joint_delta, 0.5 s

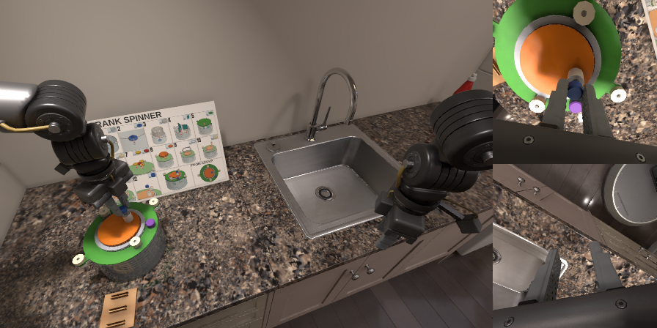R joints 113 37 -117 128 -69 7 107, 429 -250 212, 0 0 -100, -95 33 0, 35. L joints 114 53 -126 119 -69 5 47, 445 376 181, 0 0 -100, 97 -26 0, 18. Torso joints 886. Base. Camera 131 11 676, 72 9 -69, 13 -99 0

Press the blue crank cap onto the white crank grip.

R499499500498500501499501 L479498498491512484493483 B500500500
